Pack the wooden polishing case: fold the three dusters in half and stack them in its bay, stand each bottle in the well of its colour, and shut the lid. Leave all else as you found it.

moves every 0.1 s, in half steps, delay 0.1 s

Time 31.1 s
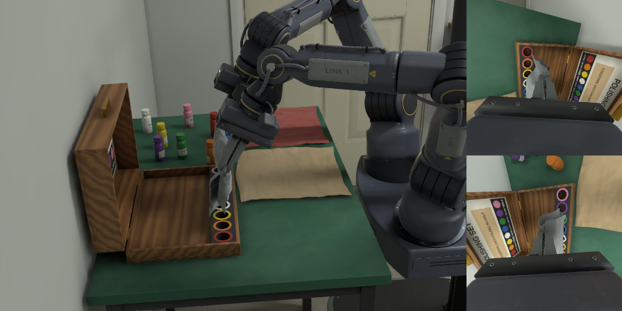C527 R481643557451587498587549505003e556589622 L484645511451587497413451495003e586594484

R449504518498500508500 L451510518500500508500
R449504514498500510500 L451508514500500508500
R449504510500500508500 L449510510500500508500
R452504506500500506500 L450510506500500508500
R454504502500500506500 L454510502500500506500e454526494
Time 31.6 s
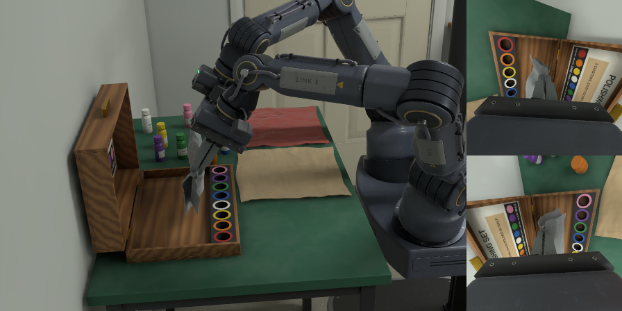C527 R467645561445583497583555505003e551592622 L470648515445583497417445495003e572600482

R458506500500500506500 L458510500500500504500
R460506500500500506500 L460510498500500504500
R460506500 L462508500500500506500
R460508500500500504500 L462508500
R460510500500500504500 L460510498498500504500
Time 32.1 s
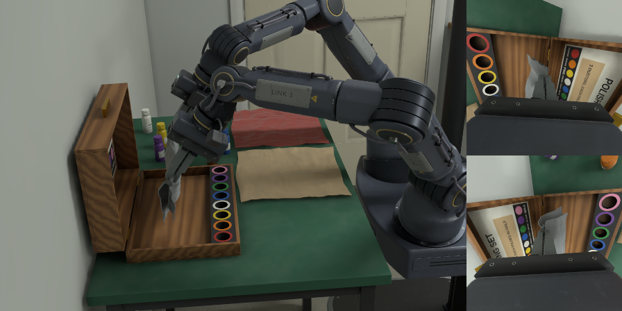C527 R455647561442581497581559505003e545597618 L457652515441581497419441495003e562605481

R462512500500500504500 L460512500
R462512500500500504500 L462514498500500504500
R462514500 L464514498
R464514498498500504500 L466516498500500504500
R474516499 L472518501
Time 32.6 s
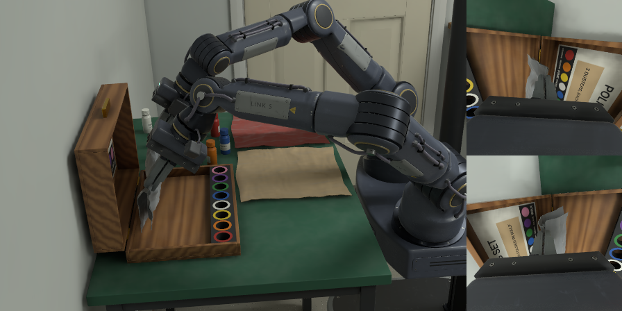C527 R444651560440580497579561505003e538603614 L446656514439580497421439496003e553611483

R482514501 L480516501
R486514501 L486516501e480520499
R490514502 L492516502
R494512502 L496514500
R498510502 L498510502
